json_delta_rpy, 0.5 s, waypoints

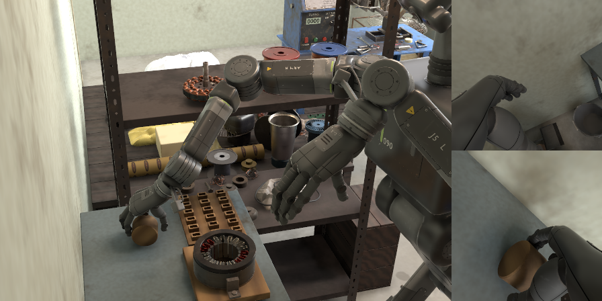R 600 -298 29, -5 -19 -98, 97 -23 0, 76, tips 15 1 124, 24 92 126, 6 92 126, -10 40 66, -21 40 59. L 424 240 431, 0 0 -100, -100 0 0, 96, tips 15 12 123, 21 -106 124, 4 -106 125, -13 -107 122, -28 -104 102. Camera 806 901 964, -29 -81 -50, -94 34 0

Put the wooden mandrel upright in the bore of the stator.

{"right": {"position": {"x": -7.7, "y": -29.3, "z": 2.2}, "rotation": {"roll": 32.2, "pitch": -7.3, "yaw": -2.1}, "thumb": {"thumb_x": 0.0, "thumb_y": -0.1, "thumb_z": 0.0}, "index": {"index_x": 0.0, "index_y": 0.2, "index_z": 0.0}, "middle": {"middle_x": 0.0, "middle_y": 0.2, "middle_z": 0.0}, "ring": {"ring_x": 0.0, "ring_y": -0.2, "ring_z": 0.3}, "little": {"little_x": 0.3, "little_y": -0.1, "little_z": -0.6}}, "left": {"position": {"x": -0.7, "y": -1.7, "z": 0.6}}}
